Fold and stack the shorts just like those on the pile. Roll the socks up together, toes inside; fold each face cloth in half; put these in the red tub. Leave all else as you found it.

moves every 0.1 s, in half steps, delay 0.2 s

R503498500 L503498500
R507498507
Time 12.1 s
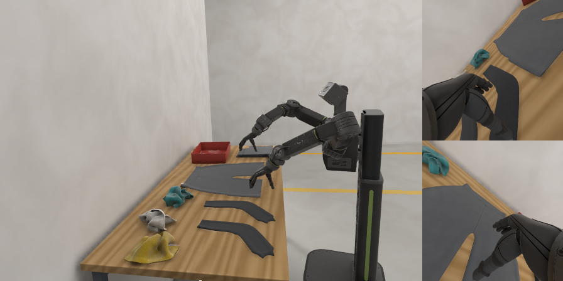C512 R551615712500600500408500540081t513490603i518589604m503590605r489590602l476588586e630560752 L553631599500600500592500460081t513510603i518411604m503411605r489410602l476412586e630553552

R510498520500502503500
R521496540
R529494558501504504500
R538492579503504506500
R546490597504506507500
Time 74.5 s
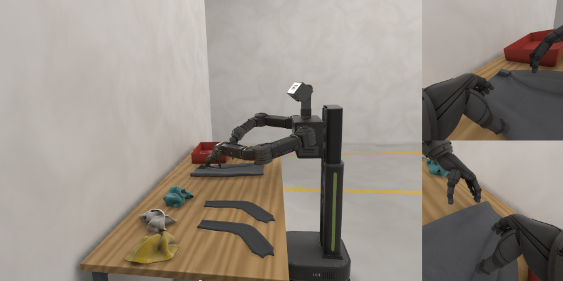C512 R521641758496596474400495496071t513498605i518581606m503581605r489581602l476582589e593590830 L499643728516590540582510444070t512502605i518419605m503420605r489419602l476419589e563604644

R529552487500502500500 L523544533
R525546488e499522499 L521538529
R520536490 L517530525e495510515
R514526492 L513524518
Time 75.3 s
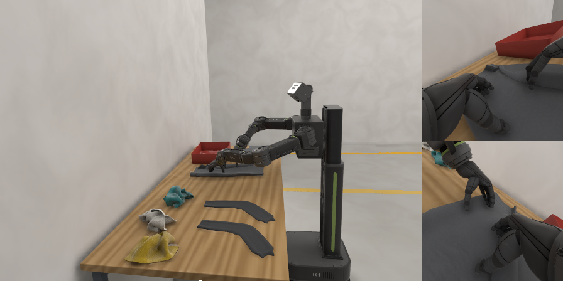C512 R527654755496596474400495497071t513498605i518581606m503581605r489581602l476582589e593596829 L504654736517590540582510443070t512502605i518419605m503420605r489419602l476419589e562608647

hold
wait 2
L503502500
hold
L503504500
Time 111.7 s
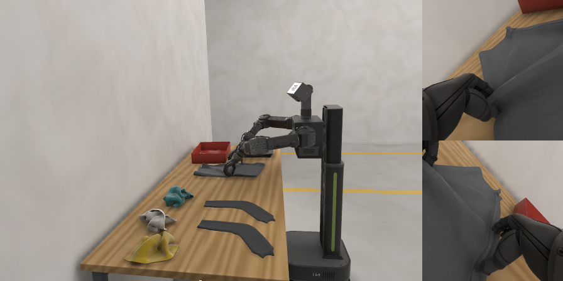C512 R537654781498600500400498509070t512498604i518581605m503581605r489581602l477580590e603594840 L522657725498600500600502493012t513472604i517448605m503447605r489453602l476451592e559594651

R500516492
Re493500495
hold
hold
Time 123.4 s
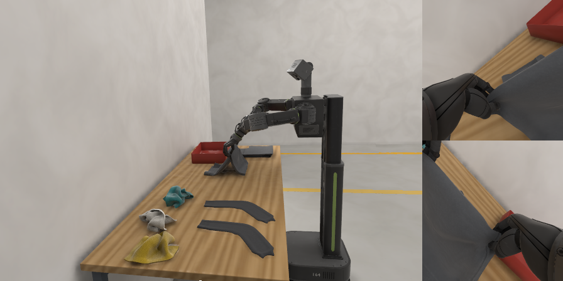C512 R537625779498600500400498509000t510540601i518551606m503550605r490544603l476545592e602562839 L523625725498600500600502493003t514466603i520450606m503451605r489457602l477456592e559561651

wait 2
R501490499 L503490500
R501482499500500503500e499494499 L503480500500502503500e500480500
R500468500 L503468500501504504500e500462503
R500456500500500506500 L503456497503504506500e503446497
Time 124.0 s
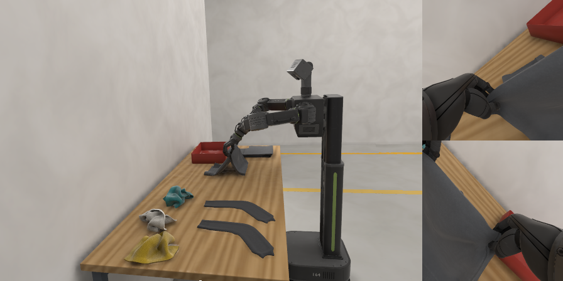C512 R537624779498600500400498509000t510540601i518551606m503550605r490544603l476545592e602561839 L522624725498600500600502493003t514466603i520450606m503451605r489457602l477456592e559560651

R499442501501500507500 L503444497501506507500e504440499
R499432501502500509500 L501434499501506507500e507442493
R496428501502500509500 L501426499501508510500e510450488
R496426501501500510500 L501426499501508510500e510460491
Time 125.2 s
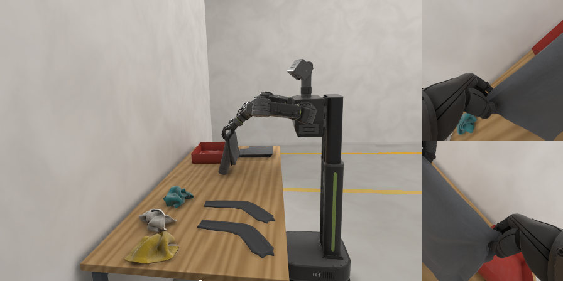C512 R533595780482598502402482508000t510540601i518551606m503550605r490544603l476545592e606548842 L521595725482598504597518482003t514466603i520449606m503451605r489457602l477456592e564541645

R491452502501500510500 L493452501501504510500m501512495
R494464503500500508500 L494464500501504507500
R497476503 L497476500i496524489r500501500
R500486500 Lt504467479l500501500
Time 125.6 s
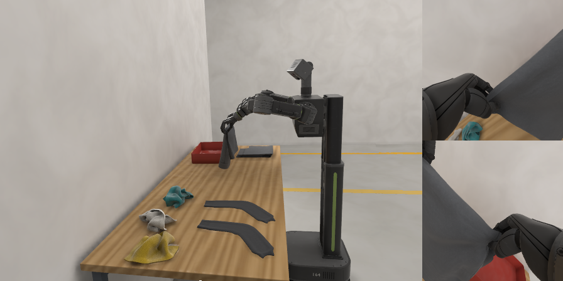C512 R531586781476597502403476508000t510540601i518551606m503550605r490544603l476545592e607546842 L519586726476597505595524480003t515465603i520449606m502451605r489457602l477456592e565538644

R501494499501500501500
R503496500 Li496525488
Lm502513494
R503498500
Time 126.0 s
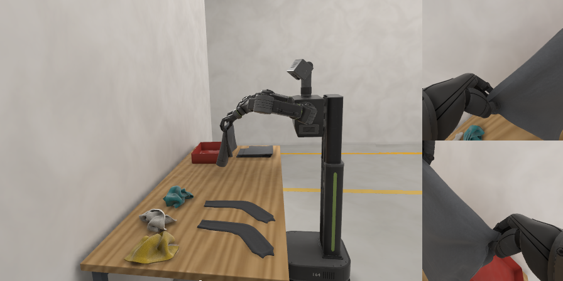C512 R530584781475597502404474508000t510540601i518551606m503550605r490544603l476545592e607546842 L518584726475597506594525479003t515465603i520449606m502451606r489458602l477457592e565538644

hold
Lr500501500
hold
hold
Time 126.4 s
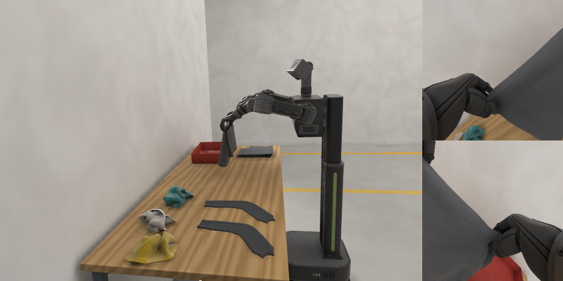C512 R530584781474597502404474508000t510540601i518551606m503550605r490544603l476545592e607546842 L518584726475597506594525479003t515465603i519449606m502451606r489458602l477457592e565538644

hold
hold
hold
hold
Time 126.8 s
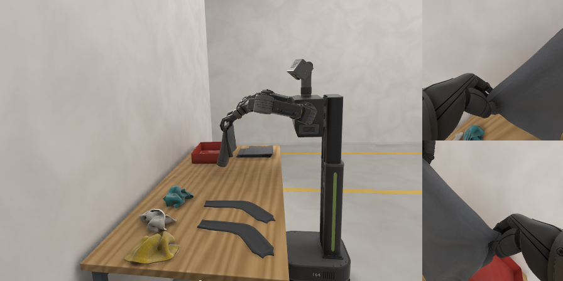C512 R530584781475597502404474508000t510540601i518551606m503550605r490544603l476545592e607546842 L518584726475597506594525479003t515465603i519449606m502451606r489459603l477457592e565538644

hold
hold
hold
hold
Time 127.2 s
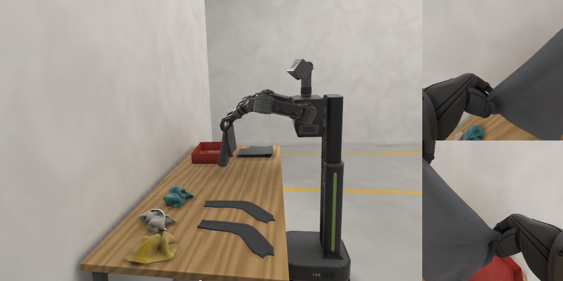C512 R530584781475597502404474508000t510540601i518551606m503550605r490544603l476545592e607546842 L518584726475597506594525479003t515465603i519449606m502451606r489459603l477457592e565538644

hold
hold
hold
hold
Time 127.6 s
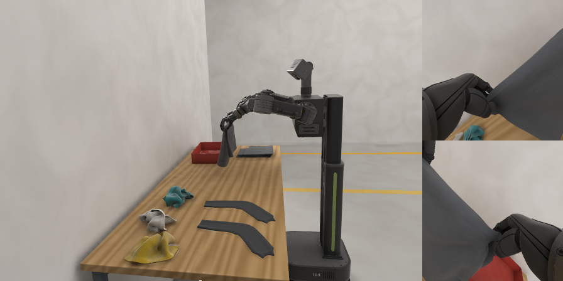C512 R530584781474597502404474508000t510540601i518551606m503550605r490544603l476545592e607546842 L518584726475597506594525479003t515465603i519449606m502451606r489459603l477457592e565538644

hold
hold
hold
hold
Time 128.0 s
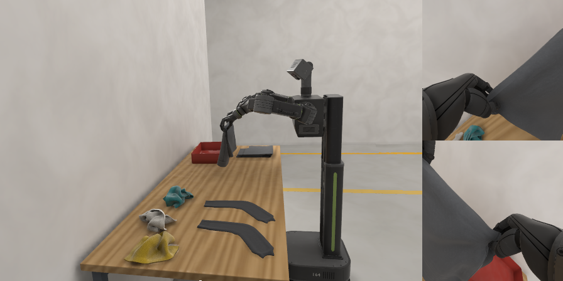C512 R530584781474597502404474508000t510540601i518551606m503550605r490544603l476545592e607546842 L518584726475597506594525479003t515465603i519449606m502451606r489459603l477457592e565538644

hold
hold
hold
hold
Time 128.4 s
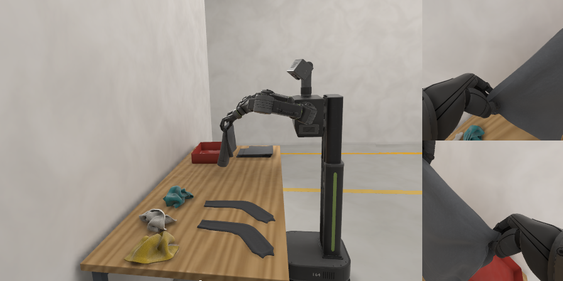C512 R530584781474597502404474508000t510540601i518551606m503550605r490544603l476545592e607546842 L518584726475597506594525479003t515465603i519449606m502451606r489459603l477457592e565538644

B499499500
B497494500
B494486500
B490477500
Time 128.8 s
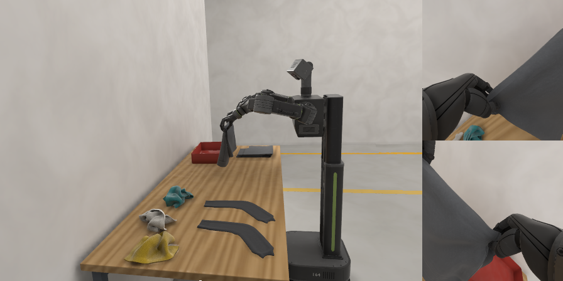C512 R531584781475597502404474508000t510540601i518551606m503550605r490544603l476545592e608546842 L519584726475597506594525479003t515465603i519449606m502451606r489459603l477457592e566538644

B487470499
B483463499
B480457499
B478451500
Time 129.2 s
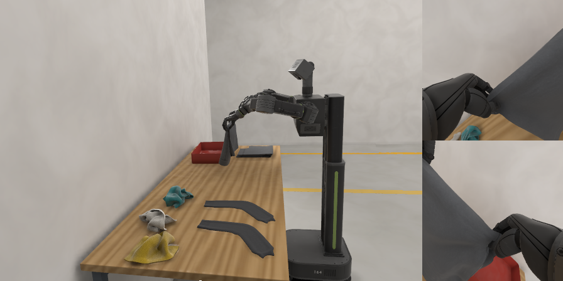C512 R537584790475597502404474508000t510540601i518551606m503550605r490544603l476545592e616546854 L525584735475597506594525479003t515465603i519449606m502451606r489459603l477457592e573538655

B476446499
B474442499
B472439499
B471436499
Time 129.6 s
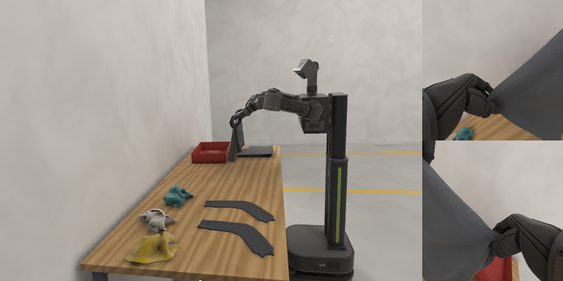C512 R551584809475597503404474508000t510540601i518551606m503550605r490544603l476545592e630546873 L539584754475597506594525479003t515465603i519449606m502451606r489459603l477457592e588538675

B471435499
B471435499
B471435499
B471436499
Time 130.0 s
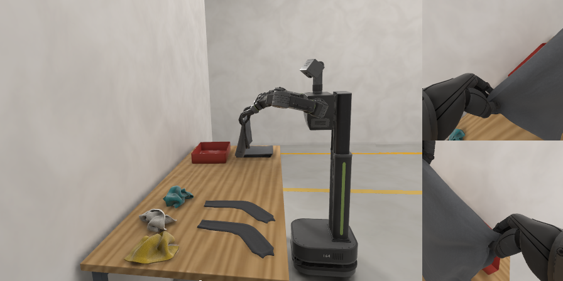C512 R569584834474597502404474508000t510540601i518551606m503550605r490544603l476545592e648546898 L557584779475597506594525478003t515465603i519449606m502451606r489459603l477457592e605538700

B473439499
B474443499
L502498496501500501500 B476448499
B479453500
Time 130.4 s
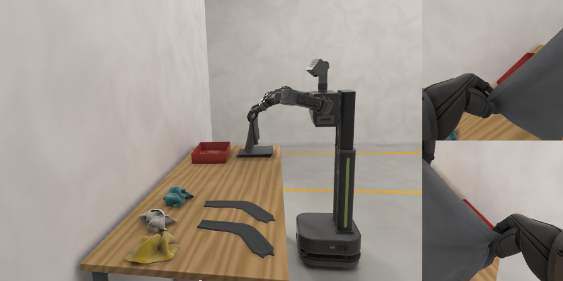C512 R587584859474597502404474508000t510540601i518551606m503550605r490544603l476545592e666546921 L575584804475597506594525478003t515465603i519449606m502451606r489459603l477457592e622538723

B482459500
B484465500
B487472499
B491479499
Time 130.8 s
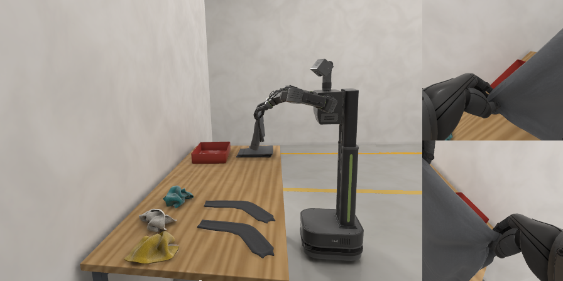C512 R600584876474597502404474509000t510540601i518551606m503550605r490544603l476545592e678546937 L587584821475597506594526478003t515465603i519449606m502451606r489459603l477457592e634538739

B495488500
hold
hold
hold
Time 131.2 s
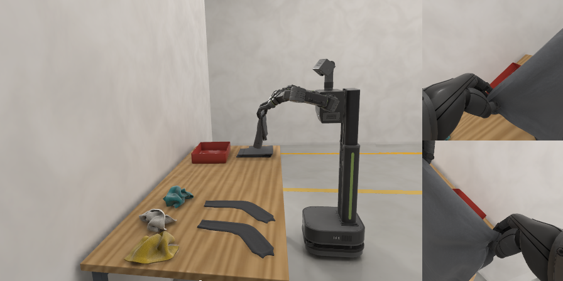C512 R605584883474597502404474509000t510540601i518551606m503550605r490544602l476545592e681546942 L592584828475597506594526478003t515465603i519449606m502451606r489459603l477457592e638538744

hold
hold
hold
hold
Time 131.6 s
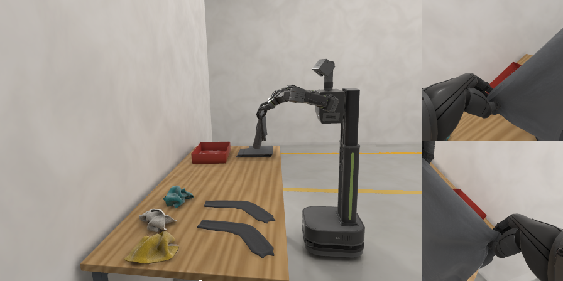C512 R604584882475597503404474509000t510540601i518551606m503550605r490544603l476545592e681546942 L592584827475597506594526478003t515465603i519449606m502451606r489459603l477457592e638538744

hold
hold
hold
hold
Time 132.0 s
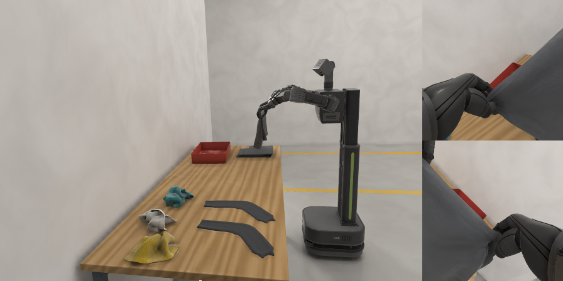C512 R604584882475597503404474509000t510540601i518551606m503550605r490544603l476545592e681546942 L592584827475597506594526478003t515465603i519449606m502451606r489459603l477457592e638538744

hold
hold
hold
hold
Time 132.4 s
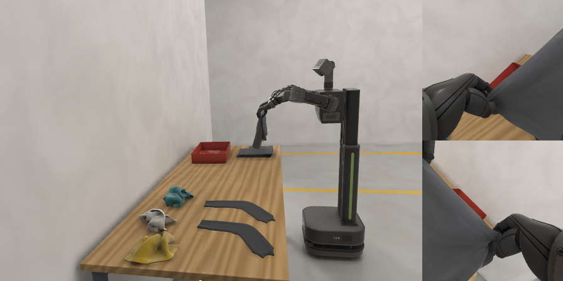C512 R604584882475597503404474509000t510540601i518551606m503550605r490544603l476545592e681546942 L592584827475597506594526478003t515465603i519449606m502451606r489459603l477457592e638538744

hold
hold
hold
hold
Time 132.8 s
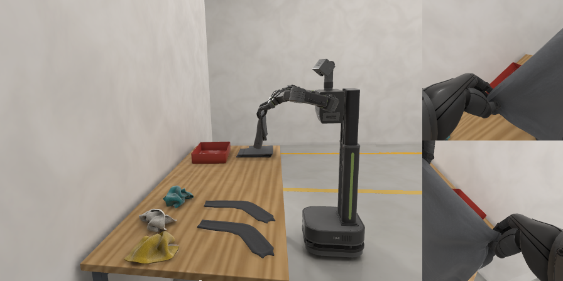C512 R604584882475597503404474509000t510540601i518551606m503550605r490544603l476545592e681546942 L592584827475597506594526478003t515465603i519449606m502451606r489459603l477457592e638538744

hold
hold
hold
hold
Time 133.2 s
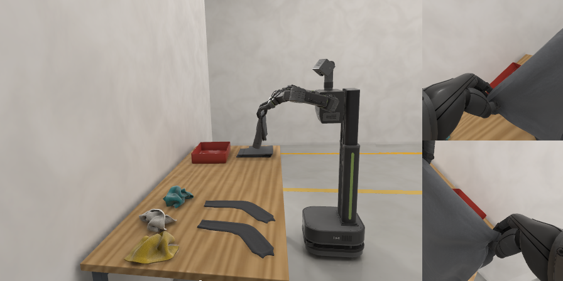C512 R604584882475597503404474509000t510540601i518551606m503550605r490544603l476545592e681546942 L592584827475597506594526478003t515465603i519449606m502451606r489459603l477457592e638538744

hold
hold
hold
R496498501 L496498501
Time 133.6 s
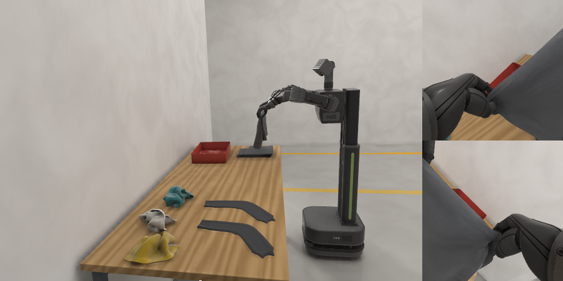C512 R604584882475597503404474509000t510540601i518551606m503550605r490544603l476545592e681546942 L592584827475597506594526478003t515465603i519449606m502451606r489459603l477457592e638538744

R486498502500500503500 L487498501500500503500
R474498505501500504500 L474498505501500504500
R463498507501500507500 L464498506503502506500
R451498509501500507500 L451498509502502509500
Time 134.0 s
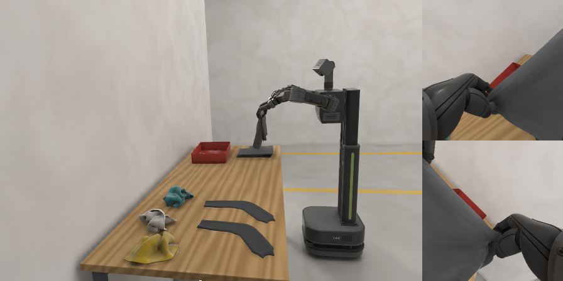C512 R603584882474597503404474509000t510540601i518551606m503550605r490544603l476545592e681546942 L591584827474596506594526478003t515465603i519449606m502451606r489459603l477457592e637539745

R443498509501500510500 L443498509502502509500
R437498512501500510500 L436498510501502510500
R434498511500500511500 L434498511502502511500e488508522
R433498513500500511500 L434498511502502511500
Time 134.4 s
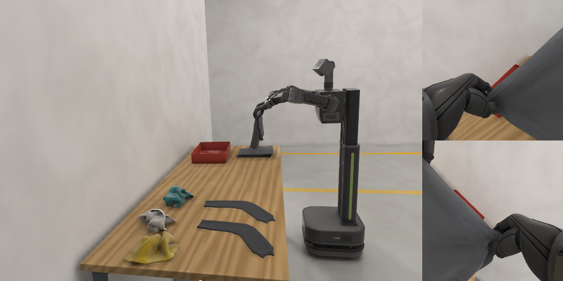C512 R595584884470595503405470508000t510540601i518551606m503550605r490544602l476545592e678548940 L583584829471595507593530477003t515465603i519449606m502451606r489459603l477457592e636540747

R434498514501502513500e474506478 L434498511504502510500
R434498514501502513500 L434498511504502510500
R433496513501500513500 L433498513504502510500
R433496513501500510500 L433496513504502513500
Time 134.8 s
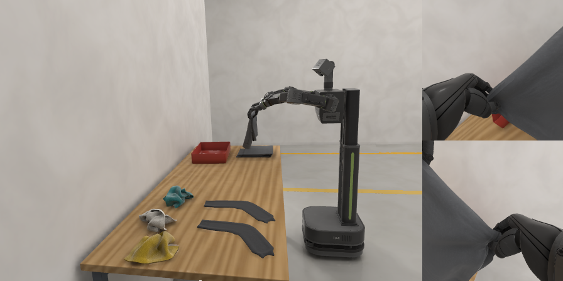C512 R584585886465594503407465509000t510540601i518551606m503550605r490544602l476545592e674549937 L572584831466594509591535477002t515465603i519449606m502451606r489459603l477457592e634542751

R433496516501500510500 L433498513502502511500
R433498516502502511500 L433498513502502511500e486510538
R433500516501502513500 L434500514502502511500
R434502514501502513500 L434502514504502510500
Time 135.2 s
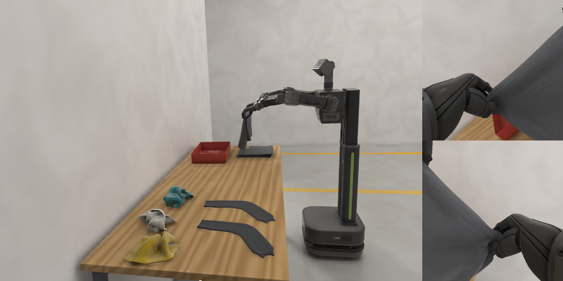C512 R573584888461592504409461509000t510540601i518551606m503550605r490544602l476545592e670551933 L560584833462592510589540476002t515465603i519449606m502451606r489459603l477457592e632544755

R434506514 L434504514504502510500
R434508514501502510500e469516461 L434506514504502510500
R436510513501502510500e469514458 L436510513504502510500
R441510513501502510500 L441510513504502510500
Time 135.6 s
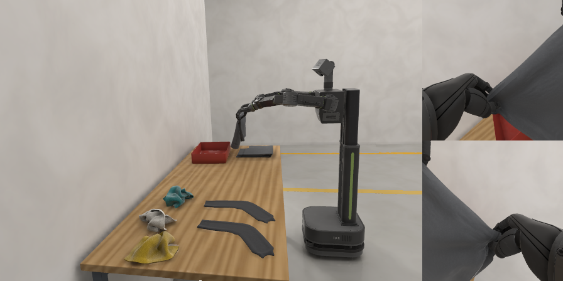C512 R562585890456590505411456509000t510540601i518551606m503550605r490544602l476545592e665553928 L549585835458590512586544476002t515465603i519449606m502451606r489459603l477457592e630547762

R449510512501502510500 L449510512502502509500
R461508511 L460506510
R471504507 L470504506501500507500
R484502504
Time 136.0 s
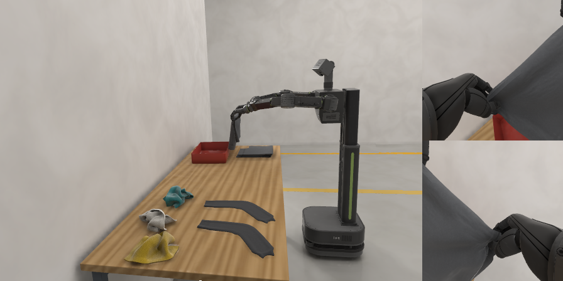C512 R552587892452588506413452510000t510540601i518551606m503550605r490544602l476545592e661555922 L540587838454588514584548475002t515465603i519448606m502451606r489459603l477457592e628550768

R494500503500500503500
L500498500i497526488
R503498500
hold
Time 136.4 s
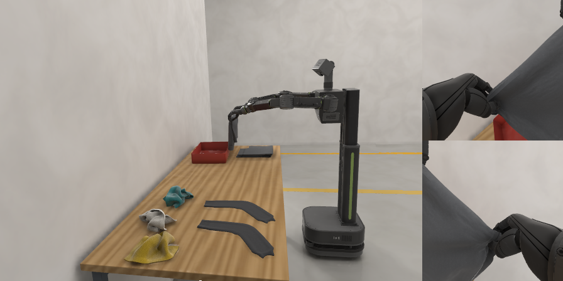C512 R549588893451587506414450510000t510540601i518551606m503550605r490544602l476545592e660556920 L536588838452587514583550475002t515465603i519448606m502451606r489459603l477457592e628551770

hold
hold
hold
R504496499
